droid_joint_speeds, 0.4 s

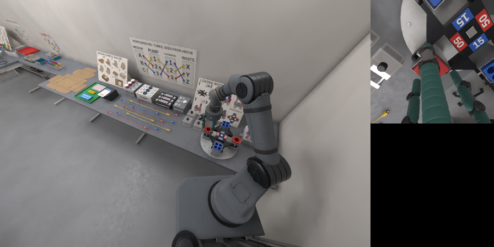R joints 58 -74 40 102 -12 44 33, 510 -28 921, -1 0 -100, -47 -88 0, 71. Torso joints 805. Base. Camera 15 165 1632, 61 -3 -79, -5 -100 0

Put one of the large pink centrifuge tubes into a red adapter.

[0.05, 0.17, -0.28, 0.01, -0.09, 0.31, -0.37, 0.66, 0.000, 0.000, 0.000, 0.000]
